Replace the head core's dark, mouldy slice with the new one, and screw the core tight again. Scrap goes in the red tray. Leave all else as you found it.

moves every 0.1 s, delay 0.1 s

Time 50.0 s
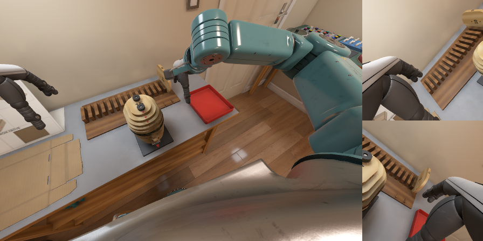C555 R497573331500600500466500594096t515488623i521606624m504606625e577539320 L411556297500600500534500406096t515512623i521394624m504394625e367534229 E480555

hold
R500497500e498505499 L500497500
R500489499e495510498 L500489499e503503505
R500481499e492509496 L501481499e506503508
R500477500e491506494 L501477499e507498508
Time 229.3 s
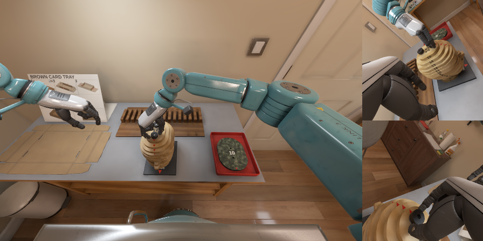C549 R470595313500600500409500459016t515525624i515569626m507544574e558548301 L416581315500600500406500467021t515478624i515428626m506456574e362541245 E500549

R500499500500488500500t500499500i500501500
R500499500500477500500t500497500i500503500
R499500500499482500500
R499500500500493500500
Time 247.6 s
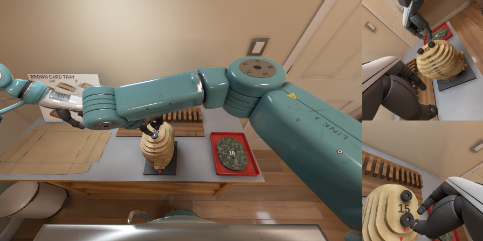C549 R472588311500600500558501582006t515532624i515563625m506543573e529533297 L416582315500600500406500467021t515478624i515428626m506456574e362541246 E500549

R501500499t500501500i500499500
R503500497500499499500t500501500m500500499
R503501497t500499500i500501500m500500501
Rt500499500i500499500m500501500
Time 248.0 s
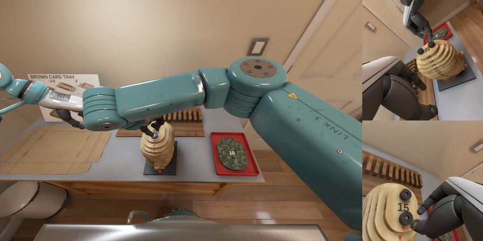C549 R472588311500600500557500582004t515533624i516562625m506543573e530533297 L416582315500600500406500467021t515478624i515428626m506456574e362541246 E500549

R501500500t500499500i500499500m500500499
hold
Rt500501500
R500499500500495500500t500499500i500502500
R499498501500488500500t500494500i499506500m500500501
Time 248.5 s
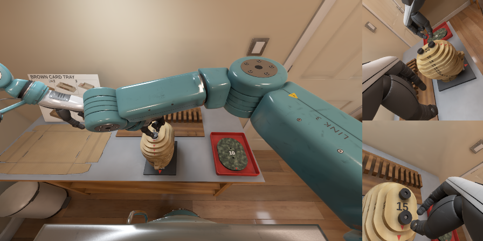C549 R473588311500600500555500584005t515533624i516561625m506543572e530533297 L416582315500600500406500467021t515478624i515428626m506456574e362541246 E500549

R499498501500481500500t500490500i499510500m500500502
R499497501500476500500t500491500
R500496502500472500500i500505500
R499495503500468500500e528490506
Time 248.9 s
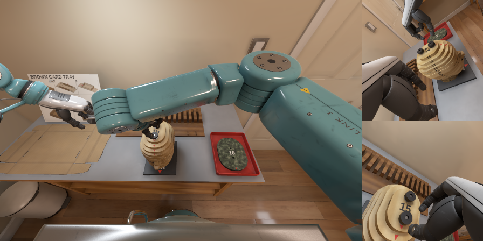C549 R472586311501600500524500597019t515523624i515570625m506543574e537531299 L416582315500600500406500467021t515478624i515428626m506456574e362541246 E500549

R499495502500466500500e531495506
R499496502500466501500e533506506
R499496502500466501500e533510505
R499496502500466500500e532506503
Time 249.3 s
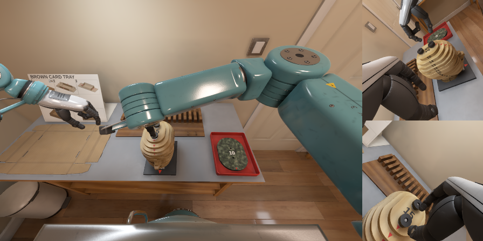C549 R472584312500600500475500597020t515522624i515571625m506543574e550531302 L416581315500600500406500467021t515478624i515428626m506456574e362541245 E500549

R499495502500466500500e529502501
R499495503500466500500e528502500
R499496503499466500500e524502499
R499495503499466500500
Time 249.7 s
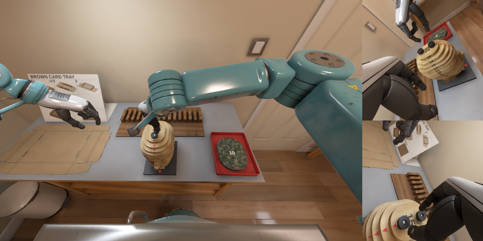C549 R471583313500600500431500573020t515522624i515571625m506543574e562532302 L416581315500600500406500467021t515478624i515428626m506456574e362541245 E500549

R499495502500465500500
R499496502500465500500
R499496503500466500500
R499496503500467500500
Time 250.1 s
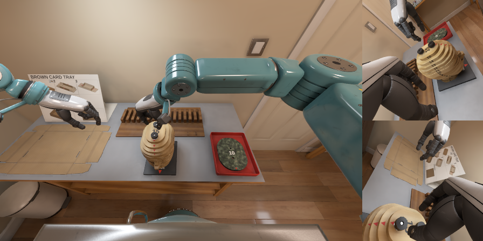C549 R471581314500600500407500536020t515522624i515571625m506543574e566534301 L416582315500600500406500467021t515478624i515428626m506456574e362541246 E500549

R499496502500470500500
R499496501500473500500
R499497501501478500500
R500498501501483500500
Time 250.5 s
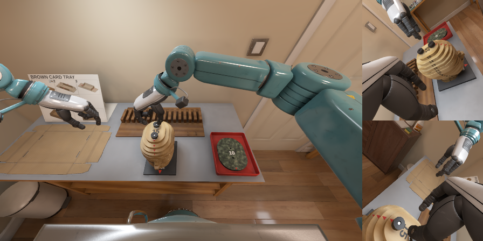C549 R470579315500600500400500492020t515522624i515571625m506543574e563539302 L416582315500600500406500467021t515478624i515428626m506456574e362541246 E500549

R500499501500490500500
R500500500500496500500
R500501500500499500500
hold
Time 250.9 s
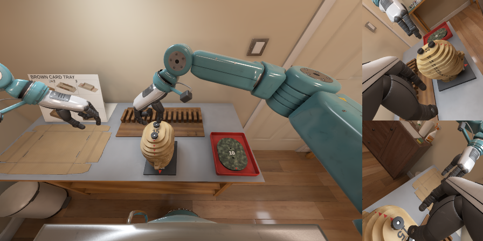C549 R470579315500600500402500483020t515522624i515571625m506543574e561540302 L416582315500600500406500467021t515478624i515428626m506456574e362541246 E500549

hold
R500505499500498500500
R500513497500496500500
R501520495500494500500
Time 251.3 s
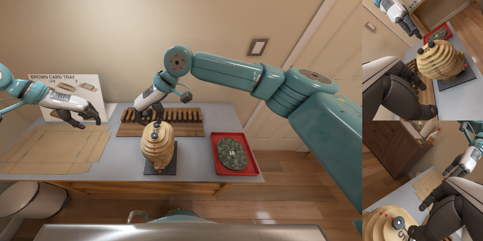C549 R470580315500600500402500481020t515522624i515571625m506543574e561540302 L416582315500600500406500467021t515478624i515428626m506456574e362541246 E500549

R501524495500492500500
R501524496500493500500e499511499
R500522498500496500500
R500518499
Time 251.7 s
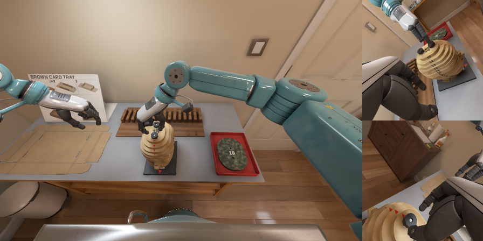C549 R471591313500600500404500471020t515522624i515571625m506543574e561547301 L416582315500600500406500467021t515478624i515428626m506456574e362541246 E500549

R500514499
R501509500
hold
hold
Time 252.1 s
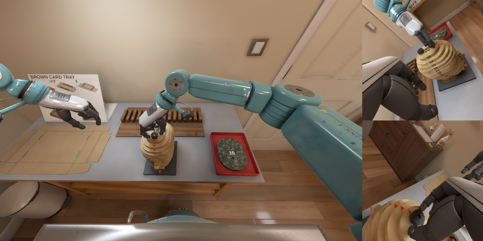C549 R471595313500600500404500471020t515522624i515571625m506543574e561549301 L416582315500600500406500467021t515478624i515428626m506456574e362541246 E500549

hold
Rt500503500i500497500
Rt500509500i500492500
Rt500502500i500499500
Rt501512497i501488497m500500498
R500500500t503525491i504474490m500500497
